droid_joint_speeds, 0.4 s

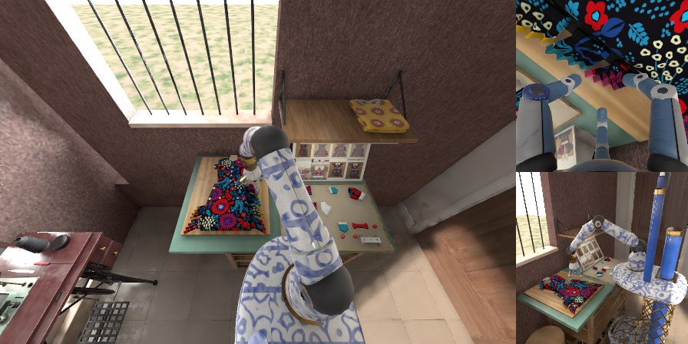R joints -26 53 -5 88 -2 42 8, 534 168 62, -3 -12 -99, 96 28 -6, 69, tips 0 -43 147, 37 21 147, -37 21 147. Torso joints 591. Base. Head 0 52. Camera 16 151 829, 62 0 -78, 0 -100 0

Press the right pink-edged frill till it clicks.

[0.00, 0.08, 0.00, -0.04, 0.00, -0.02, 0.01, 0.51, 0.000, 0.000, 0.000, 0.000, 0.000, 0.000, 0.000, 0.000, 0.000, 0.000, 0.000, 0.000, 0.000, 0.00, 0.00]
